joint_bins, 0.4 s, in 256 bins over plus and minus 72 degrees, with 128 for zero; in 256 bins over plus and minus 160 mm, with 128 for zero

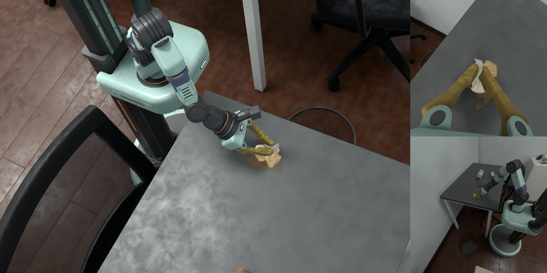R joints 30 26 125 101 31 42, 426 -82 773, 68 18 -71, 26 -97 0, 3. Torso joints 549. Camera 718 -563 1929, -34 34 -88, 87 47 -16

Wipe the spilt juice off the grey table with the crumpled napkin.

138 122 139 127 133 119 13 128
